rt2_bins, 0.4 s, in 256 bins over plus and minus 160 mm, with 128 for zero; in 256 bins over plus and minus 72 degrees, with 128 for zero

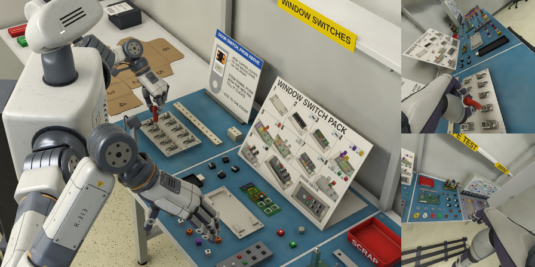R 349 -395 545, 0 0 -100, 100 0 0, 96, tips 15 -12 123, 21 106 124, 4 106 125, -13 107 122, -28 104 102. L 187 549 98, 4 -3 -100, -81 58 -5, 5, tips 16 -32 124, 16 -59 125, 7 -45 63, -11 -43 56, -22 -42 51. Base. Camera 423 -1174 1392, -4 78 -63, 100 5 0

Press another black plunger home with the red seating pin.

0 128 128 128 128 128 128 0 128 128 128 128 128 128 128 128 128 128 128 128 128 128 128 128 128 120 128 128 128 255 128 128 128 128 128 128 128 128 128 128 128 128 128 128 128 128 128 128
